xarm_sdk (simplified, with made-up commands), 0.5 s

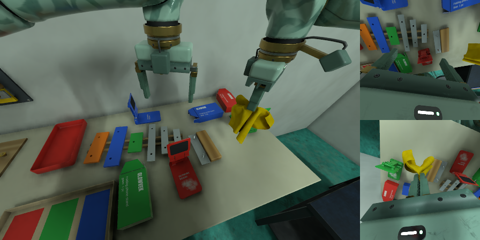R 473 -196 1034, -3 -6 -100, -74 67 -2, 3. L 486 35 1056, 0 0 -100, -15 -99 0, 110. Base. Camera 210 1 1237, 71 1 -71, 1 -100 0
right.set_servo_cartesian([472.6, -196.0, 1034.5, -178.9, -3.3, -132.4])
right.set_gripper_position(26)
left.set_servo_cartesian([486.3, 35.0, 1055.7, 180.0, 0.1, -8.7])
left.set_gripper_position(850)
base.move(0.0, 0.0, 0.0)

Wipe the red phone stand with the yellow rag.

right.set_servo_cartesian([419.0, -152.7, 1030.6, -179.4, -1.8, -73.1])
right.set_gripper_position(43)
left.set_servo_cartesian([486.2, 34.9, 1055.8, 180.0, 0.0, -8.7])
